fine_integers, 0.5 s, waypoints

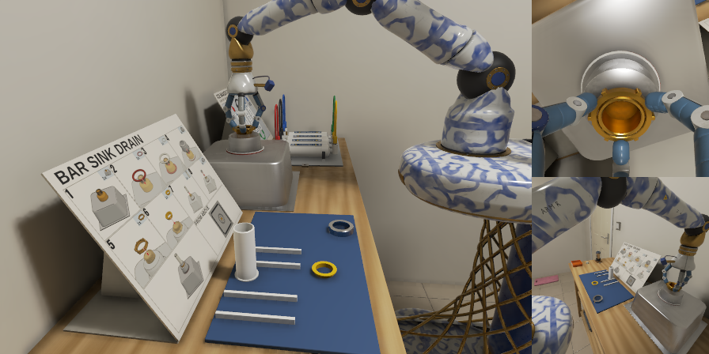R 649 -83 999, 1 0 -100, 80 60 1, 54, tips 0 -34 147, 31 18 146, -31 19 146. Base. Camera 433 873 1202, 15 -92 -35, -99 -15 -4
64857,-8344,99869,14087,27990,132,5426,0,-3380,14666,3051,1767,14626,-3110,1878,14630,0,0,0

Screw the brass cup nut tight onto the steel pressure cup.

64890,-8155,99809,27346,15520,104,3941,0,-2488,14442,1961,1120,14315,-1961,1106,14253,2,5,0
